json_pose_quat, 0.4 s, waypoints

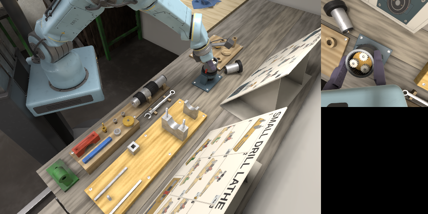R 627 -202 103, 49 -18 -85, -35 -94 0, 51. Base. Camera 254 -739 636, 17 60 -78, 95 -30 -2
{"arm": {"position": [0.627, -0.202, 0.103], "rotation": [0.048, 0.947, -0.173, 0.266], "gripper": 0.051}, "base": [0.000, 0.000, 0.000]}

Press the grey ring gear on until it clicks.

{"arm": {"position": [0.627, -0.202, 0.094], "rotation": [0.043, 0.948, -0.174, 0.264], "gripper": 0.041}}
